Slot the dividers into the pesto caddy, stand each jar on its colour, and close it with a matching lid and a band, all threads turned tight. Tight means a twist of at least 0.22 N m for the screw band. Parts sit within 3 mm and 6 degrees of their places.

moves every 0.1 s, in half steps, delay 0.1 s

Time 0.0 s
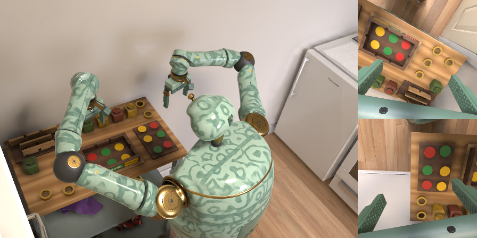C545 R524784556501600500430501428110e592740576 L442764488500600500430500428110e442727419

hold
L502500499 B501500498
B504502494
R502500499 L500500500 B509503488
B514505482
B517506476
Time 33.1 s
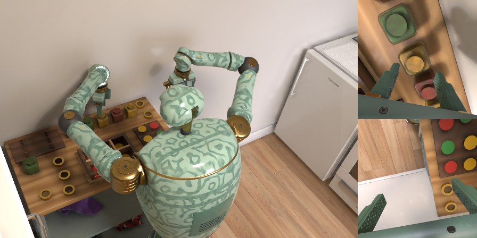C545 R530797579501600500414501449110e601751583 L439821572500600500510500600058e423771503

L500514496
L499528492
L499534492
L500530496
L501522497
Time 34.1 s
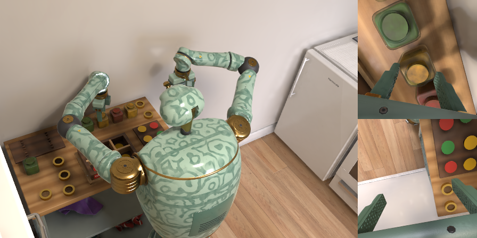C545 R530797579501600500414501449110e601751583 L439829571500600500510500600058e422776501

L502498499500500500460
L500498500500500500460
L500498500500500500490
L500498500503500501490
L502498499503500501490
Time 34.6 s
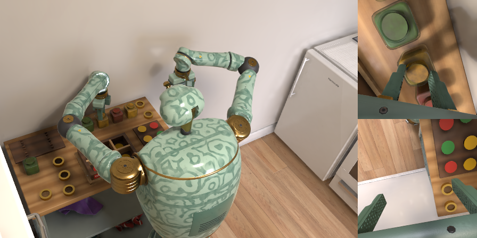C545 R530797579501600500414501449110e601751583 L439829571500600499510501600039e422776502

L501498497500500500500
hold
hold
L500498500
hold
hold
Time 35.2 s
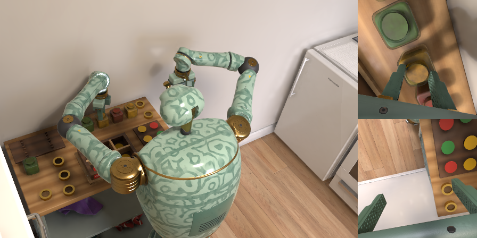C545 R530797579501600500414501449110e601751583 L439829571500600500510500600039e422776502

hold
L499474498
L501450497
L503426497
L509416490
L525420466
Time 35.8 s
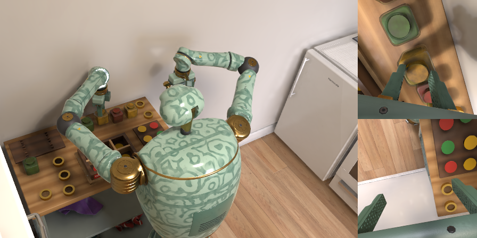C545 R530797579501600500414501449110e601751583 L439820571500600500510500600039e422771501

L543432436
L556450416
L561464409
L566478405
L566490405497500499500
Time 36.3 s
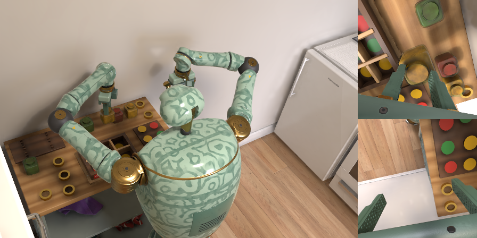C545 R530797578501600500414501449110e601751583 L450805556499600501510499600039e416759492

L560510411
L550526424
L533538454
L514540481
L504528494
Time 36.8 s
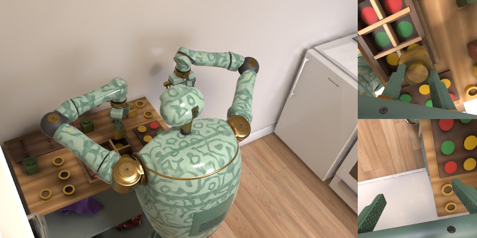C545 R530797578501600500414501449110e601751583 L463808536499600501510499600039e413757486

L503510497499500498500
hold
hold
L501506497
L503514497501500502500
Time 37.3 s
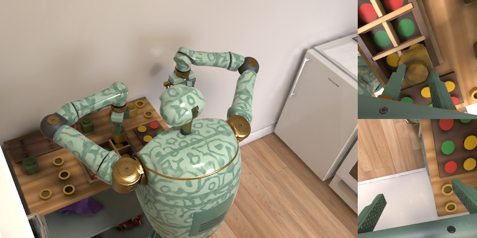C545 R530797579501600500414501449110e601751583 L464812536500600500510500600039e412759486

L503518497
L503518497
L501518497
L501518497
L502520499
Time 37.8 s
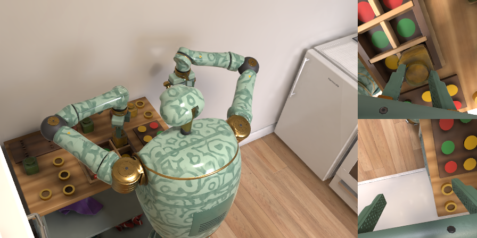C545 R530797579501600500414501449110e601751583 L464817535499600500510500600039e412762486

L502524499
L502524499
L501524497
L499520498
L499514498
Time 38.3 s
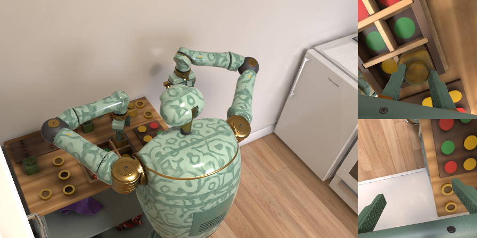C545 R530797579501600500414501449110e601751583 L464824535499600500510500600039e411767487

L500506500
hold
L502498499
hold
hold
hold
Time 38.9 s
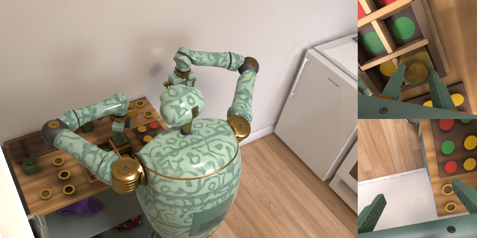C545 R530797579501600500414501449110e601751583 L464826535499600500510500600039e411768487

L499500498500500500514
hold
hold
hold
L502498499
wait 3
L500480500
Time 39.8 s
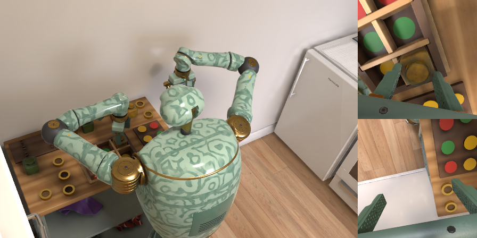C545 R530797579501600500414501449110e601751583 L464826535499600500510500600053e411768487

L494458502
L478440514
L455438528500500500503
L434452543
L420472551500500500505
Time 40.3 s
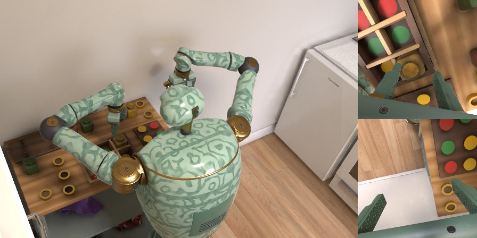C545 R530797578501600500414501449110e601751583 L458814539499600500510500600056e411762485

L413490556
L409500558
L411510557
L412518555
L419526550
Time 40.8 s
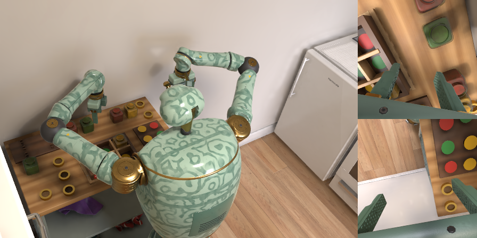C545 R530797579501600500414501449110e601751583 L435813554500600499510501600058e411764486

L430530545
L452532531
L477530516
L492518506
L498506501
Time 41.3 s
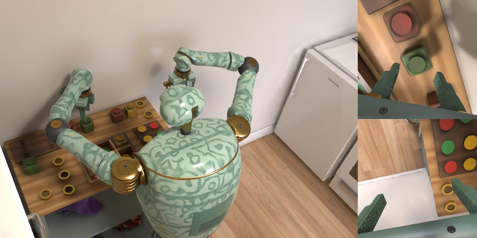C545 R530797579501600500414501449110e601751583 L422820562500600499510501600058e413771491

hold
hold
L503514497
L505528496
L503534497
L502530499
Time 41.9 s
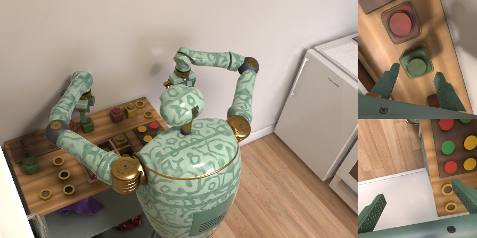C545 R530797579501600500414501449110e601751583 L422823561500600500510500600058e413773491

L502522499
L502514499
hold
hold
hold
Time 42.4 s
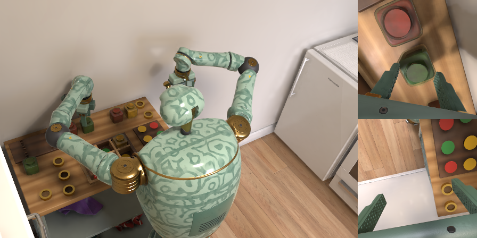C545 R530797579501600500414501449110e601751583 L423829561500600500510501600058e413776490

L499500498502500499460
L499500498502500499460
L499498498500500500461
hold
L502498499
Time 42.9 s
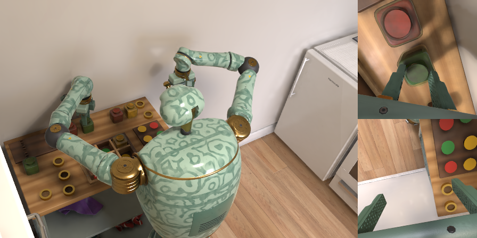C545 R530797579501600500414501449110e601751583 L422829561500600500510500600039e413777490

hold
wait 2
L502478499
L502456499
L501432497
L504420494
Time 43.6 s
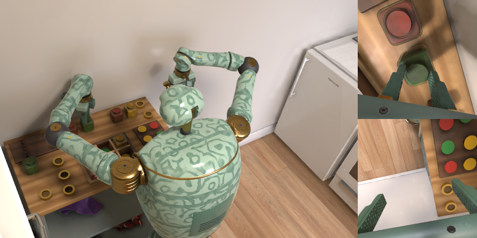C545 R530797579501600500414501449110e601751583 L423825561500600500510500600039e413774490

L516416476
L533424456
L547436437
L553448425
L559460419497500499500
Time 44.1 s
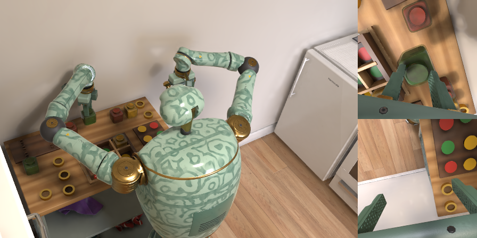C545 R530797579501600500414501449110e601751583 L428806554499600501510499600039e411762485

L563470417
L564486414
L561504418
L549530431
L535552450
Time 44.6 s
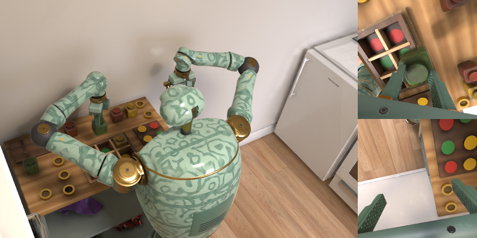C545 R530797579501600499414501449110e601751583 L444801533499600501510499599039e407756472

L521556474
L509542490
L503522497
hold
L500498500
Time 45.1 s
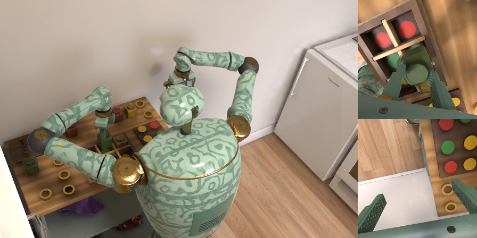C545 R530797579501600500414501449110e601751583 L449812527500600500510500600039e405762470

L500498500
hold
L501506497501500502500
L503512497502500504500
L503518497
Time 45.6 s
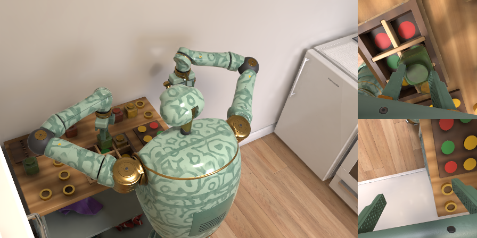C545 R530797579501600500414501449110e601751583 L449813527499600500510500600039e405762470

L501518497
L499518498
L499518498
L502520499
L502524499
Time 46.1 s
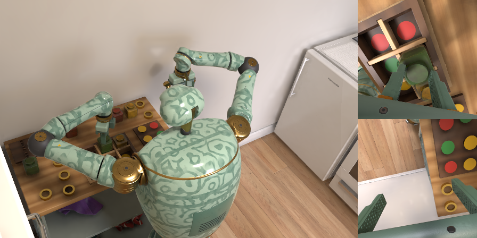C545 R530797579501600500414501449110e601751583 L449818526498600501510500600039e404765470

L499526498
L499524498
L499520498
L501514497
L500506500
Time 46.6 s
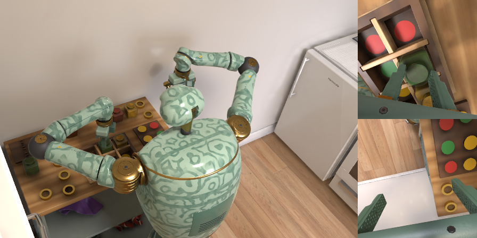C545 R530797579501600500414501449110e601751583 L449825526498600501510500600039e404769471

hold
hold
L501498497
L501500497501500502514
hold
hold
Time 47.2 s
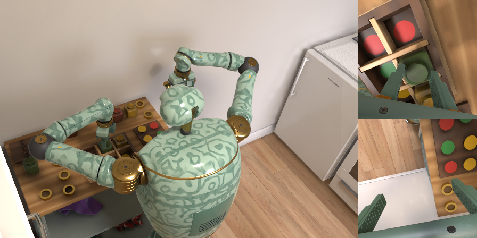C545 R530797579501600500414501449110e601751583 L449826526498600501510499600053e404770471

hold
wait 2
L501476502
L501452508
L505438533
L509440561497500499504
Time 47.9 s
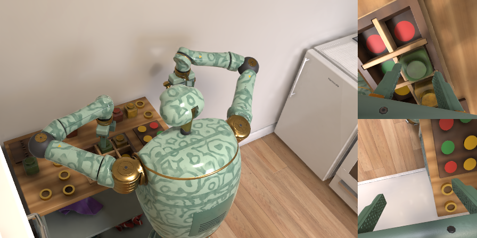C545 R530797579501600500414501449110e601751583 L449821527497600501510499600053e404767471

L510456589
L511476604500500500503
L512492610502500499500
L514502611
L514512611
